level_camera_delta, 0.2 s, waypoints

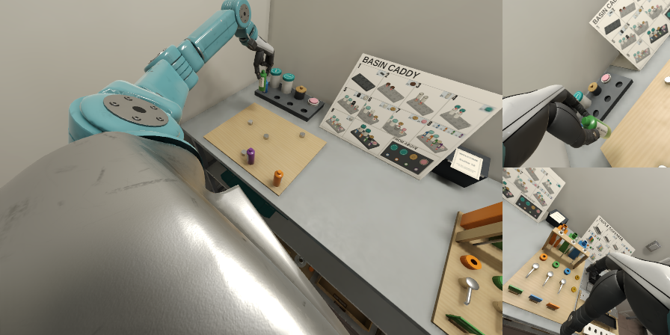R 547 277 -172, 1 100 0, 83 0 56, 96, tips 15 -12 123, 21 106 124, 4 106 125. L 48 345 697, 0 100 -1, -81 -1 -59, 13, tips 15 -27 124, 15 -67 126, 7 -44 63. Base. Camera 539, 0 82 57, 100 0 0

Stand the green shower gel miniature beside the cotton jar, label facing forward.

R500500500500500500500 L500500501500500500487t500490498i501510498m500500500 B493552436
